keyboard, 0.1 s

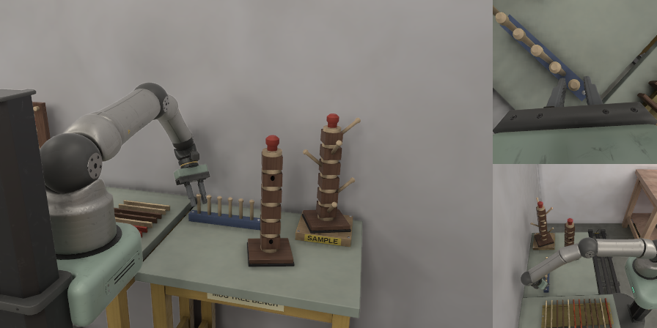R -160 600 1366, 27 86 -43, -85 0 -53, 31. Base. Camera 1391, 0 32 95, 100 -1 0

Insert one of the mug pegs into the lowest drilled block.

> f3
